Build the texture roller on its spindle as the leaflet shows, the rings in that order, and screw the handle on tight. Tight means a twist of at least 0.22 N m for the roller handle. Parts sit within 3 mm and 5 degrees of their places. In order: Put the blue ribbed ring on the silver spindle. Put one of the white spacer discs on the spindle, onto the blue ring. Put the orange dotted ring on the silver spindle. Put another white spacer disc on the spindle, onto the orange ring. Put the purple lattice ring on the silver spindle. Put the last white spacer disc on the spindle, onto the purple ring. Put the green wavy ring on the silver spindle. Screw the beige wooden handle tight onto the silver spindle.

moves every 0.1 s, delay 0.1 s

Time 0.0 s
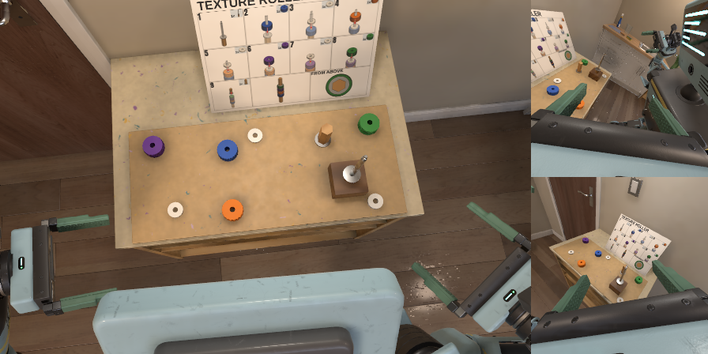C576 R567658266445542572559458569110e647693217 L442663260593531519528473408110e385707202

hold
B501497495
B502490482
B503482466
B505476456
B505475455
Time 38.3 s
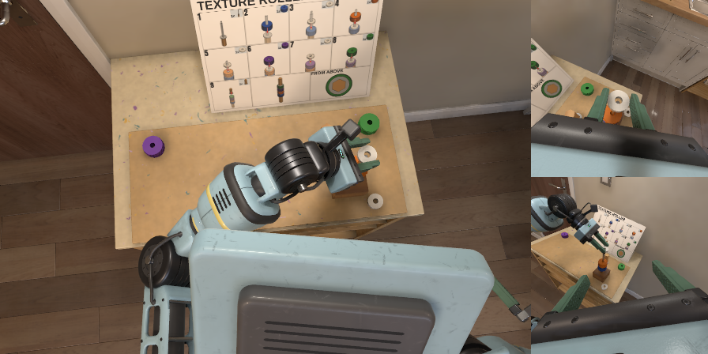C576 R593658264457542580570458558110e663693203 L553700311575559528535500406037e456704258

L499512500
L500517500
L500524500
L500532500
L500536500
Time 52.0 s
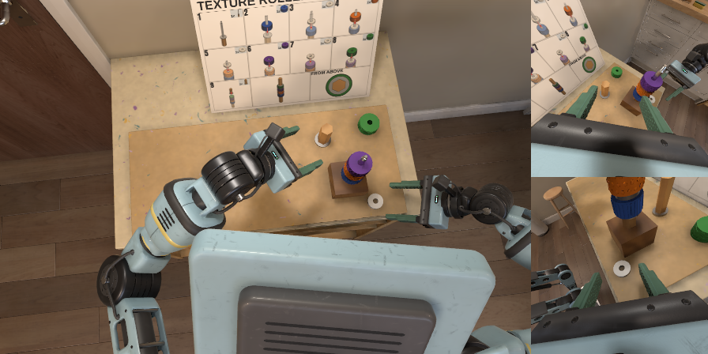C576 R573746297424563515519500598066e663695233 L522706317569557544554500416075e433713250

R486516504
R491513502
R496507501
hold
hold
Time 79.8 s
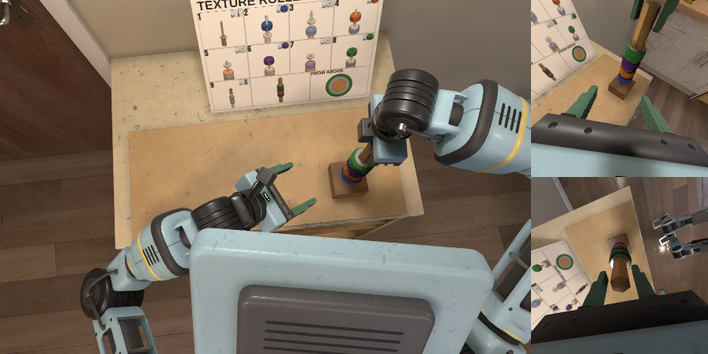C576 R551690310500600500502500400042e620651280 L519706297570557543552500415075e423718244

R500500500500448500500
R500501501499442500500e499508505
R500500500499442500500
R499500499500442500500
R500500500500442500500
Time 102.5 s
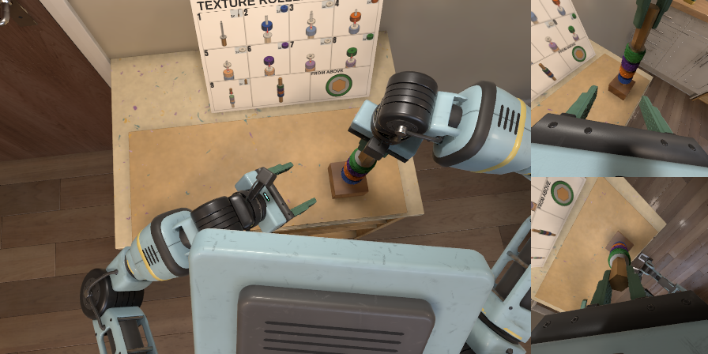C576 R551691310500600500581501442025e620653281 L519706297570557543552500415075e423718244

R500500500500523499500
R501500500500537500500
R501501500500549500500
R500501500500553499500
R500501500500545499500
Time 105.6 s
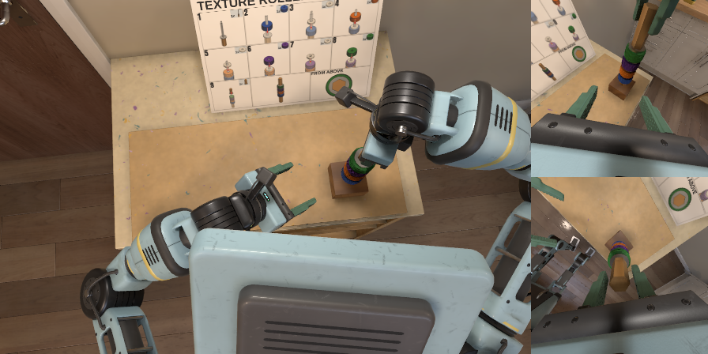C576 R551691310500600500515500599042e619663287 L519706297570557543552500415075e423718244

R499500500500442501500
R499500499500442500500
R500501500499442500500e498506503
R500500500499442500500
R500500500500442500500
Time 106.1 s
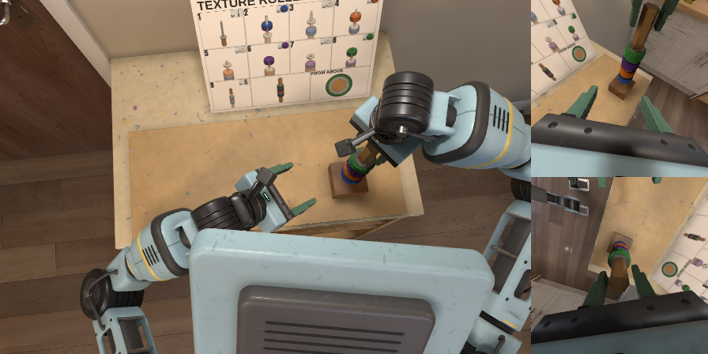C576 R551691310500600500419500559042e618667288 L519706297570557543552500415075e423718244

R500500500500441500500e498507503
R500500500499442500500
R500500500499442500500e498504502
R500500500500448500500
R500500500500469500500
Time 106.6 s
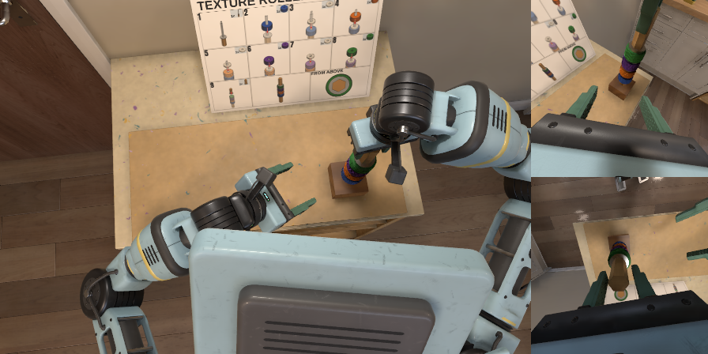C576 R551691310500600500409500458042e617670290 L519706297570557543552500415075e423718244

R499500500500489500500
hold
R500500500
R500500500500501500460
R500500500500501500460
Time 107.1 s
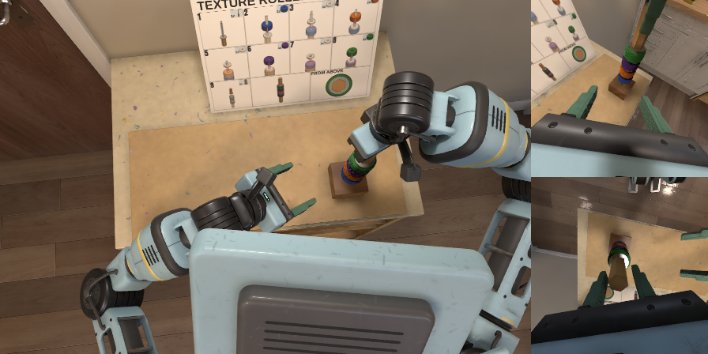C576 R551691310500600500414500450038e617670290 L519706297570557543552500415075e423718244

R500500500500500500462
hold
R500500500500505500500
R500500500500525500500e501491497
R500501500500544500500
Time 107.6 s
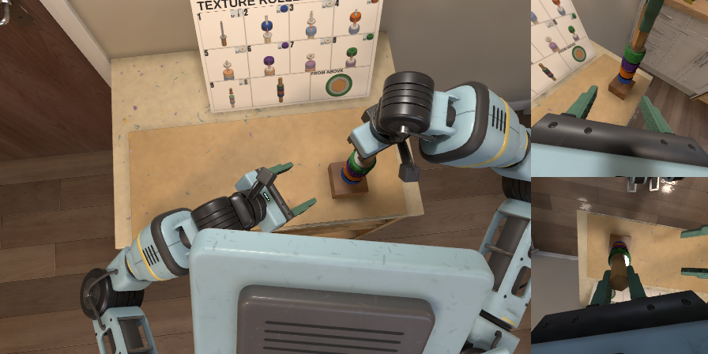C576 R551691310500600500407500464025e617669289 L519706297570557543552500415075e423718244

R500501500500552500500
R500501500500554500500e502493497
R500501500500555500500
R500501500500555500500
R500501500500554499500e501493497
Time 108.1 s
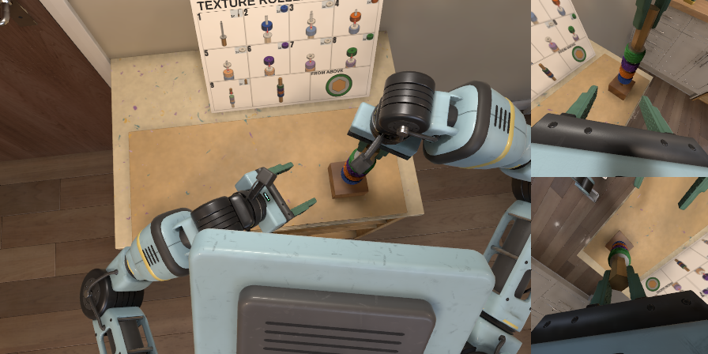C576 R551691310500600500420500560025e618666288 L519706297570557543552500415075e423717244

R500501500500554500500
R500501500500554500500
R500501500500554499500e501493497
R500501500500554499500
R500501500500554500500
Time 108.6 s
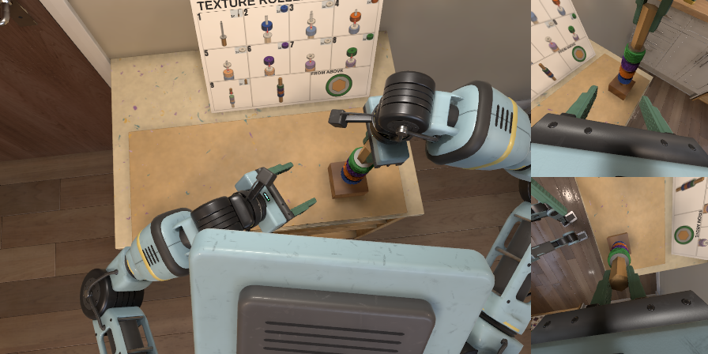C576 R551691310500600500508500600025e619662286 L519706297570557543552500415075e423718244

R500501500500554500500e501492496
R500501500500555499500
R500501500500555499500
R500501500500554500500
R500501500500554500500e500491496
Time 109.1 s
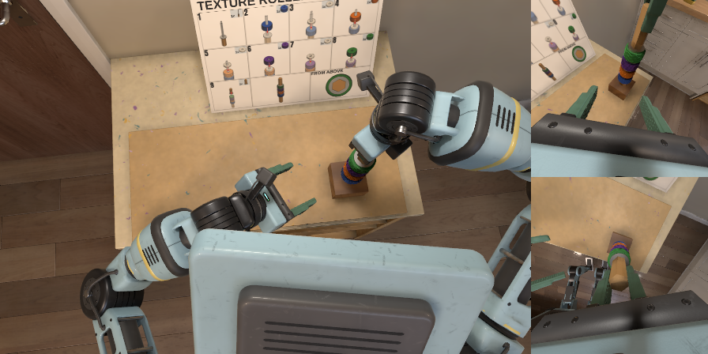C576 R551691310500600500589500545025e620659284 L519706297570557543552500415075e423718244

R500501500500549499500
R500501500500529499500
R501501501500510499500
hold
hold
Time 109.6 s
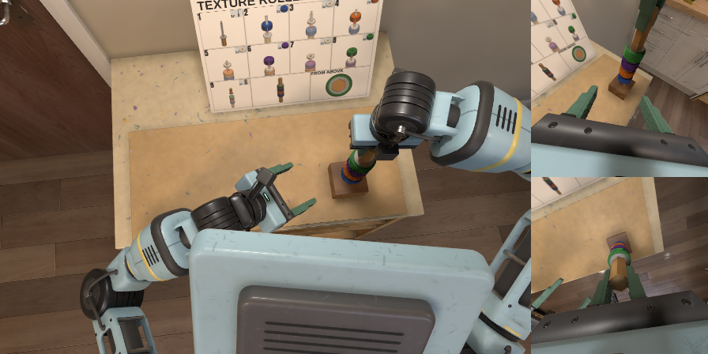C576 R551691310500600500600500500025e620656283 L519706297570557543552500415075e423718244

R501501500500508499500
R501501500500517499500
R501501500500521499500
R501501500500521499500
R500501501500521499500
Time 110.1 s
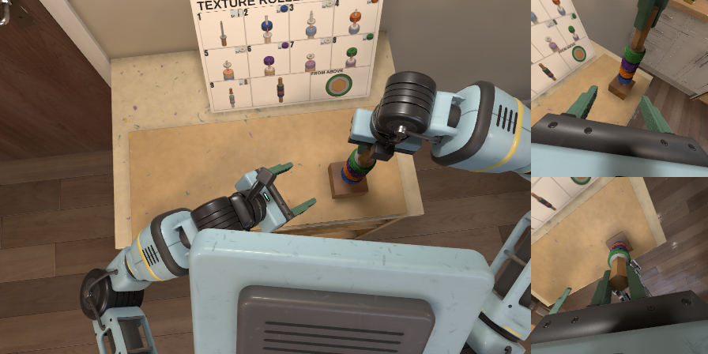C576 R551691310499600500596501472025e620656283 L519706297570557543552500415075e423718244

R500501501500521499500
R500501500500521499500
R501501500500520499500e499503502
R501501501500521499500
R501501501500521499500
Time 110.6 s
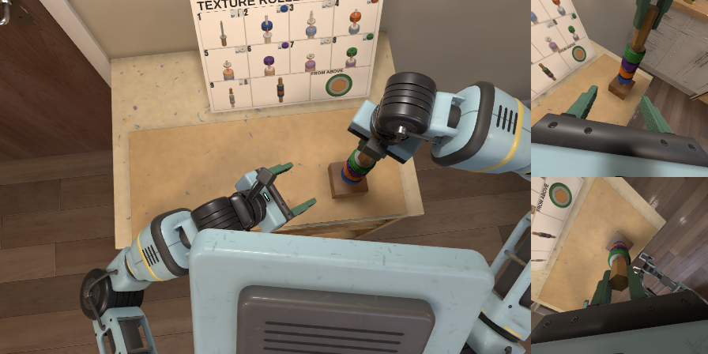C576 R551691310499600500579501438025e620656283 L519706297570557543552500415075e423718244

R500501501500521499500
R501501501500521499500
R501501501500517499500
R500500500500500500500
hold
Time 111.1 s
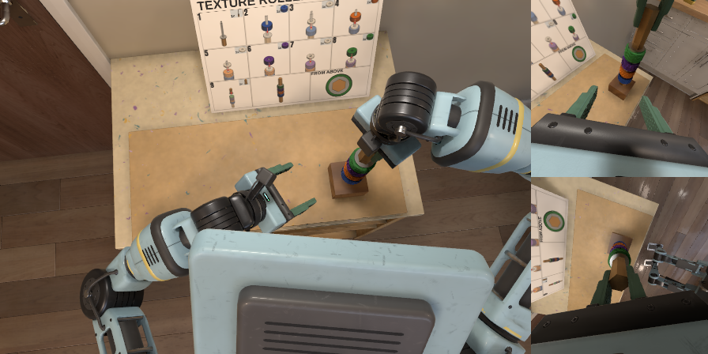C576 R551691310499600500561501421025e620655282 L519706297570557543552500415075e423718244

hold
hold
hold
R500500500500500500535
hold
hold
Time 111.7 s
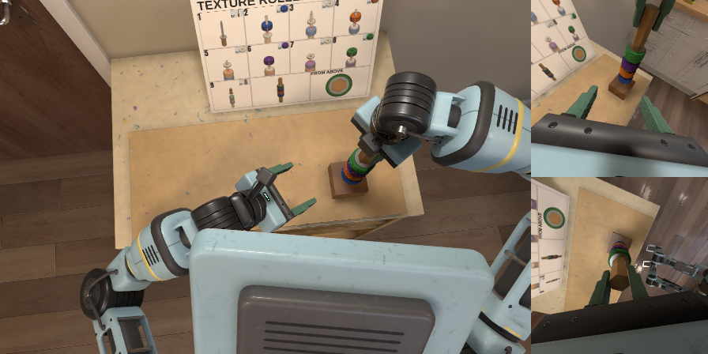C576 R551691310499600500563500422044e620655282 L519706297570557543552500415075e424718244

hold
hold
R500492501
R500479501
R500465502
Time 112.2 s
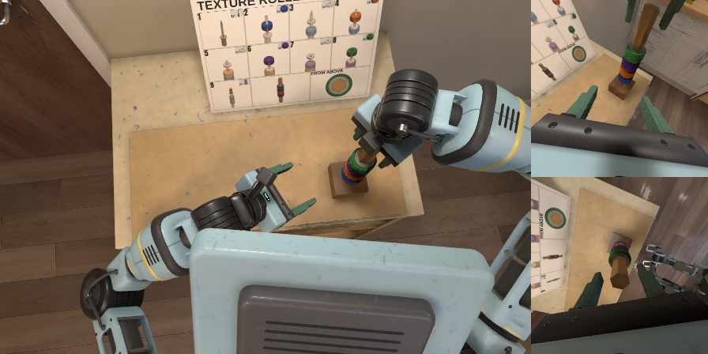C576 R551687310499600500563500422060e619654282 L519706297570557543552500415075e424718244

R500455506
R500462520
R500480539e477490505
R501494552
R501498555
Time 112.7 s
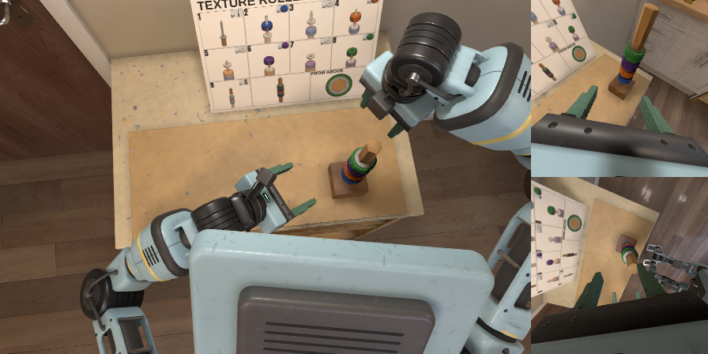C576 R551671325499600499563500422060e608648284 L519706297570557543552500415075e423718244

R501499548
R501500536
R501500522
R501501510
hold
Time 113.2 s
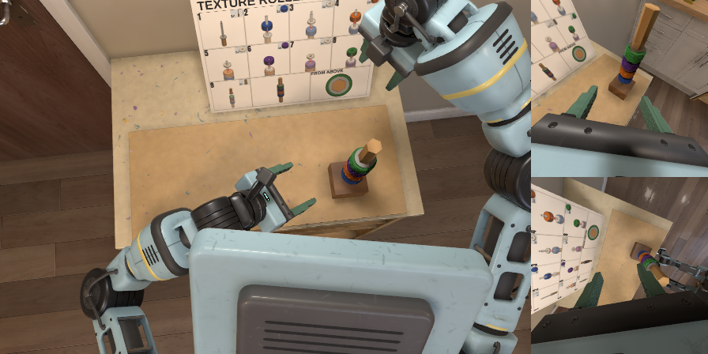C576 R552671341499600499563500422060e597648288 L519706297570557543552500415075e424718244

hold
hold
hold
hold
hold
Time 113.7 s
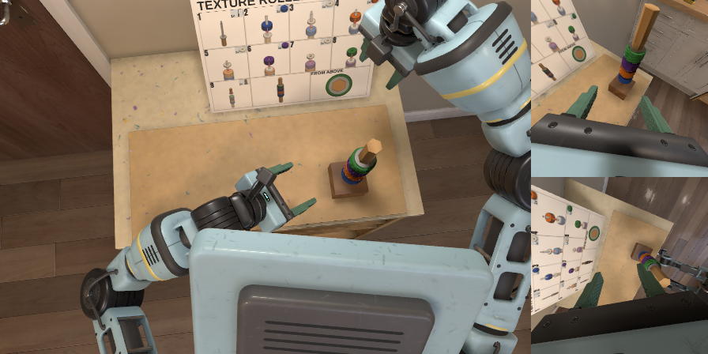C576 R552671341499600500563500422060e597648288 L519706297570557543552500415075e423718244

hold
hold
hold
hold
hold
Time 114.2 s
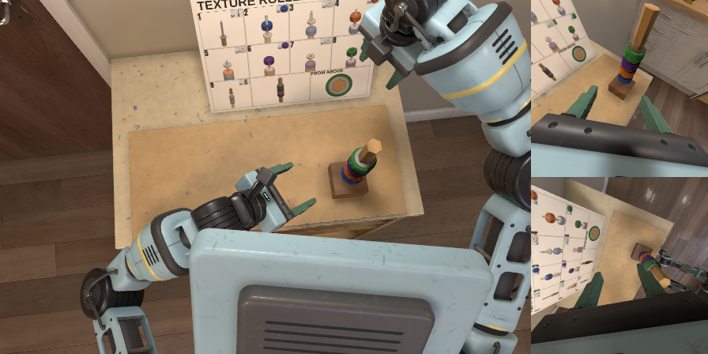C576 R552671341499600500563500422060e597648288 L519706297570557543552500415075e423718244

done
